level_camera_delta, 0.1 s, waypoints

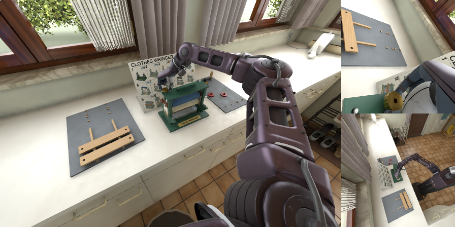R -27 350 499, 0 100 0, -96 0 28, 14, tips 12 20 104, 12 56 106, 5 36 62, -8 34 55, -18 33 50. Base. Head -28 46. Camera 558, 0 72 69, 100 0 0

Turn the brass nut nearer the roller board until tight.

R501500500500569500486t502519495i503482494m500500496r500500497l501500498 B500499500 E501500
